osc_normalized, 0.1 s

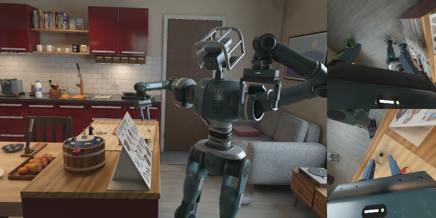R 158 -439 193, 1 28 -96, 100 -3 0, 38. L 322 339 424, 0 0 -100, 0 -100 0, 110. Base. Camera 1183 675 564, -72 -67 -20, -69 73 3

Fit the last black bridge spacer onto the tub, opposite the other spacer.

[-0.013, -0.003, -0.142, -0.004, -0.002, 0.009, 0.31, 0.000, 0.000, 0.000, 0.000, 0.000, 0.000, -1.00, 0.000, 0.000, 0.000]
